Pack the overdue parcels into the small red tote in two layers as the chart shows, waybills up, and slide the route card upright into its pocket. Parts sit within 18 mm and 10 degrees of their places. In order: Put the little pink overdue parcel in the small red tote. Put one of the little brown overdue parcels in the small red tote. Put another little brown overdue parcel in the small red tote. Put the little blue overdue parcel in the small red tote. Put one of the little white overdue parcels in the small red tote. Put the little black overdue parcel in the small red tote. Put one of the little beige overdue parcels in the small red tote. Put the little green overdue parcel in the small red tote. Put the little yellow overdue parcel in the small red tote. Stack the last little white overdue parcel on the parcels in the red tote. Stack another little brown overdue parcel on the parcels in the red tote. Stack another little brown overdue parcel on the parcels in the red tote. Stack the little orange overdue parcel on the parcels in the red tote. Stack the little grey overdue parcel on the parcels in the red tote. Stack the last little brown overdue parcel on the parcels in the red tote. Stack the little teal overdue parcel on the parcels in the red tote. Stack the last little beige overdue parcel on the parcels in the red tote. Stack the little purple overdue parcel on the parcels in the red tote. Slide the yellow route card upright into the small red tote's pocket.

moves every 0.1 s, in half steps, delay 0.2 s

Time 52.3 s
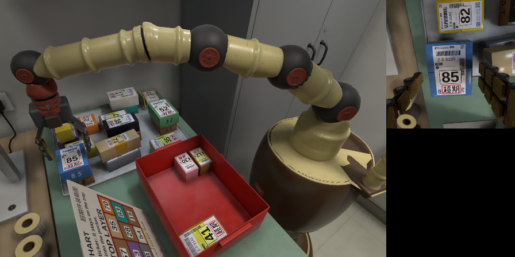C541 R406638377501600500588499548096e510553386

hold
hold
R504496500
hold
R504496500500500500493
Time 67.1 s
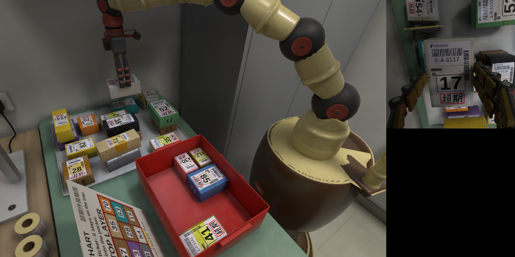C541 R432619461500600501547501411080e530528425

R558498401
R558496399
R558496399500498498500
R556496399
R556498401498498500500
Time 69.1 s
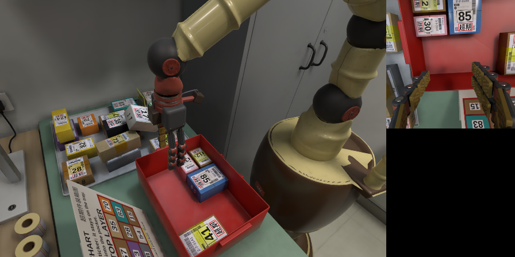C541 R488621360500600501551501414074e574496384

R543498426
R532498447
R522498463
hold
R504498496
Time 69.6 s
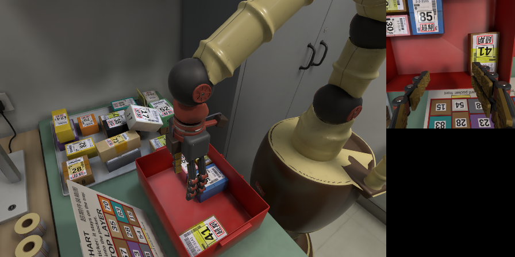C541 R499621339500600501552501414074e579495378

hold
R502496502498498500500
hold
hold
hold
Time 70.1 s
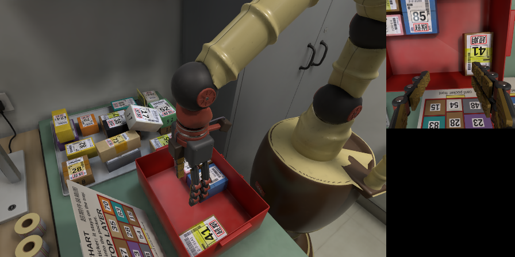C541 R501621336500600500553500415074e579495377

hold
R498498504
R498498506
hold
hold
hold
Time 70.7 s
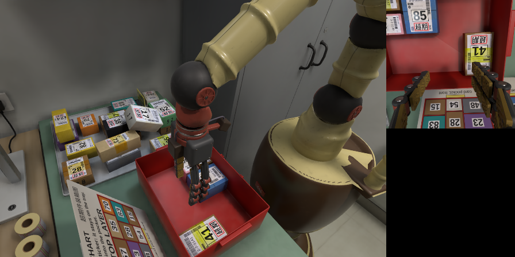C541 R500621337500600500553500415074e579495377

R495498526500502504530
R486496555500502510500
R478496585499504516500
R473494603499504522500
R471496615501504524500
R471496617503502524500
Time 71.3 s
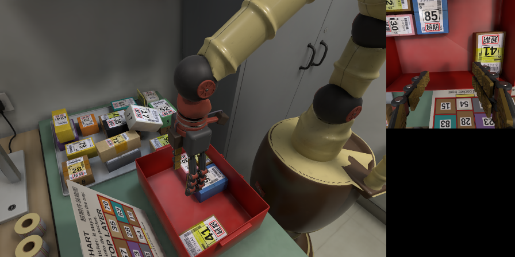C541 R498621346494600500551503414078e582494381

R469496618503502524500
R469496616503502524500
R469496618503502524500
R469494618503502524500
R471496617503502524500
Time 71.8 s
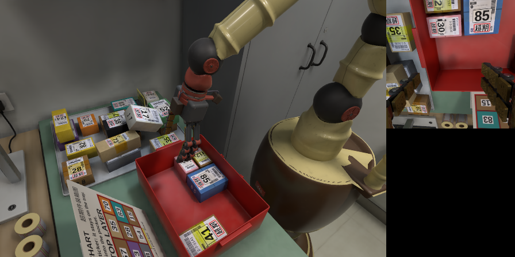C541 R490621375475597500548512413104e590492391

R469496618503502524500
R471496617505502524500
R469494618505500524500
R471494617505500524500
R469498618505500522500
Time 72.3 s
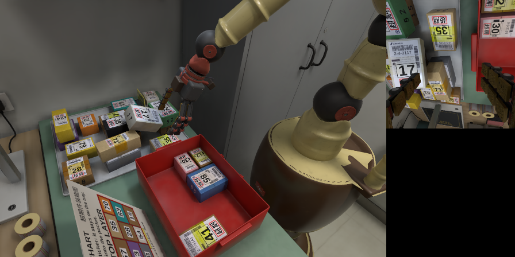C541 R482621404456590501543522413104e593493396

R466512600505502520500
R461524574505500516500
R466532542
R475526517
R488516503
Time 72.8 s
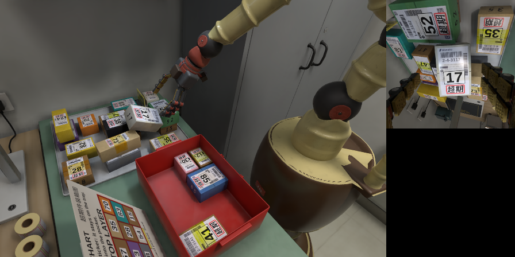C541 R473624429441581502539531413104e592503402

hold
R502496498
hold
R500498496500500502491
R497498484
